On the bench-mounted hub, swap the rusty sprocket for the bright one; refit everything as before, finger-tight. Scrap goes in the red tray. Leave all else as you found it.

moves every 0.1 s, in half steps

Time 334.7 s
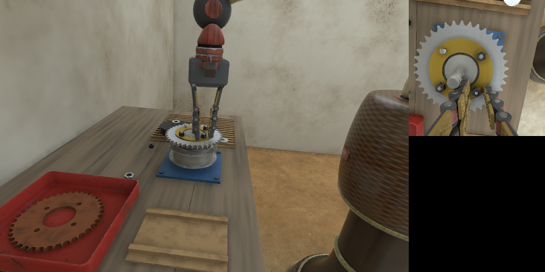C524 R504560391499600500600501508022e580416394

R502496502500406500500
R502496500500382500500
R502496500500380500500
R502496502500380500500
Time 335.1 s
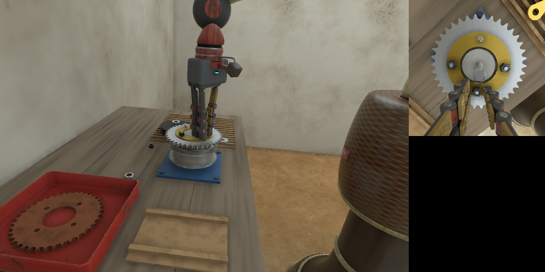C524 R504559391500600500563500578022e580416394

R502496502500380500500
R504496501500380500500
R504496501500380500500
R502496502500380500500
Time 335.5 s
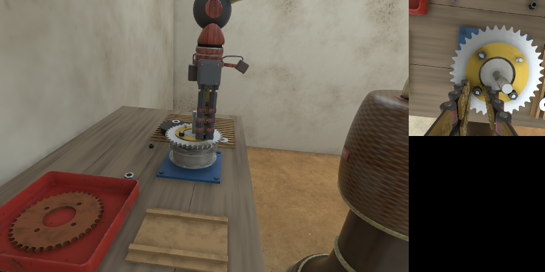C524 R504559391499600501485499599022e580416394

R502496502500380500500
R502496502498380500500
R502496502498380500500
R502496502500380500500
